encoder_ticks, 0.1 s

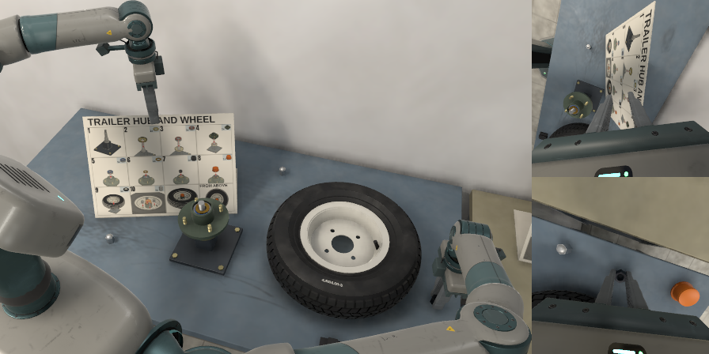R joints 81 51 -106 66 -86 67 -97, 673 -501 18, 0 0 -100, -92 -38 0, 23. L joints 112 46 -106 92 -75 90 -3, 637 316 322, -1 0 -100, 73 68 0, 37. Torso joints 747. Base. Camera -66 -404 1086, 61 33 -72, 49 -87 1
2974,2625,842,2799,1074,2811,942,23,3325,2574,845,3098,1197,3074,2010,37,747,0,0,2048

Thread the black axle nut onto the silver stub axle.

3007,2642,846,2834,1070,2841,941,0,3325,2575,845,3099,1197,3074,2010,37,747,0,0,2048
